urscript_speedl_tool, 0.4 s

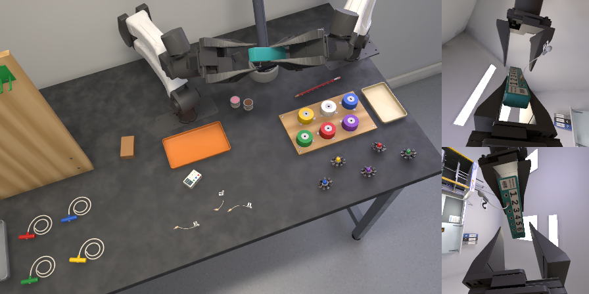R 32 698 635, 77 -54 -34, -6 -60 80, 52. L 76 699 643, -76 -48 -44, 8 60 -79, 29. Camera 1863, -5 87 50, 100 6 0

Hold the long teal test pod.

speedl(in_tool([-0.060, -0.148, -0.025, 0.45, 0.12, -0.71]), a=5) # right
rq_move(78) # right
speedl(in_tool([0.006, 0.044, -0.010, -0.20, 0.37, -0.17]), a=5) # left
rq_move(190) # left
